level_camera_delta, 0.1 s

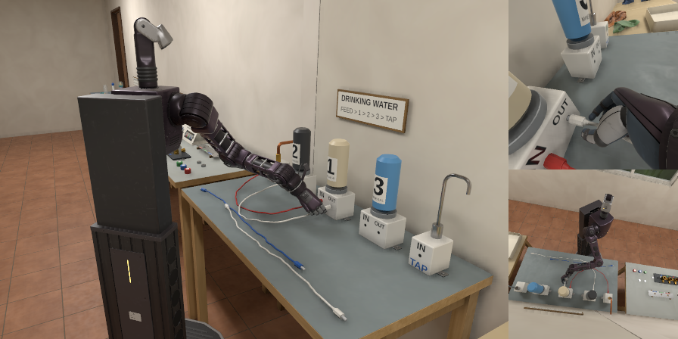R 248 584 1277, 52 68 52, 44 30 -84, 8, tips 12 24 104, 13 53 105, 5 37 61, -9 34 54, -18 33 50. Base. Camera 636, 0 32 95, 100 1 0

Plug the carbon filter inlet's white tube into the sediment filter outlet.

R502500501500500500495t500504500i500495500m500500500r500500501l500500500 B500500500
